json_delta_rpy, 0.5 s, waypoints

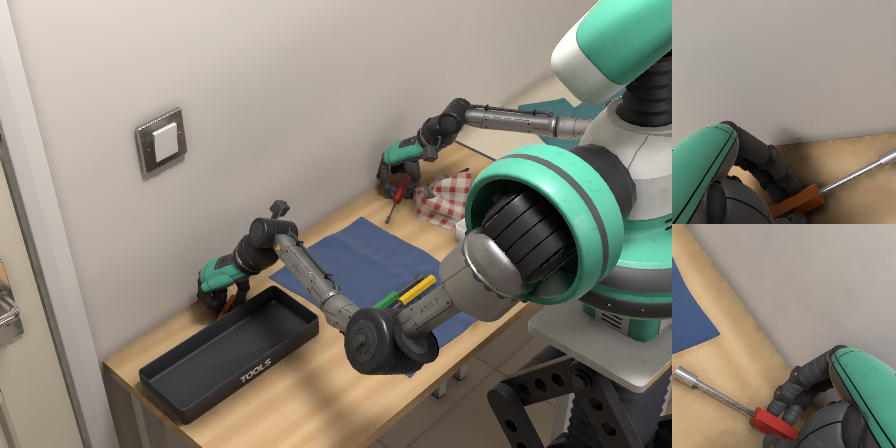R 610 -176 14, 0 0 -100, 90 43 0, 12, tips 15 33 124, 23 60 125, 6 61 124, -10 40 59, -21 40 54. L 599 287 15, 1 0 -100, -84 -55 -1, 13, tips 15 -30 124, 23 -57 125, 6 -59 125, -10 -40 61, -21 -40 55. Base. Camera -501 1024 1227, 58 -53 -62, -69 -72 -3

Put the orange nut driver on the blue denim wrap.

{"right": {"position": {"x": -2.9, "y": -0.8, "z": 33.6}, "rotation": {"roll": -0.1, "pitch": 0.0, "yaw": -0.1}, "grip": 0.00, "thumb": {"thumb_x": 2.2, "thumb_y": 21.3, "thumb_z": -7.9}, "index": {"index_x": -1.5, "index_y": -10.1, "index_z": -3.4}, "middle": {"middle_x": -0.4, "middle_y": -7.7, "middle_z": -2.9}, "ring": {"ring_x": -1.0, "ring_y": 1.7, "ring_z": -2.7}, "little": {"little_x": -0.5, "little_y": 1.5, "little_z": -2.2}}, "left": {"position": {"x": -0.2, "y": 0.9, "z": 3.7}, "rotation": {"roll": 0.1, "pitch": 0.1, "yaw": 0.1}, "grip": 0.00, "thumb": {"thumb_x": 2.1, "thumb_y": -20.9, "thumb_z": -7.4}, "index": {"index_x": -1.7, "index_y": 9.1, "index_z": -3.5}, "middle": {"middle_x": -0.4, "middle_y": 9.9, "middle_z": -4.2}, "ring": {"ring_x": 0.1, "ring_y": -0.9, "ring_z": -4.7}, "little": {"little_x": -0.3, "little_y": -0.8, "little_z": -3.2}}}
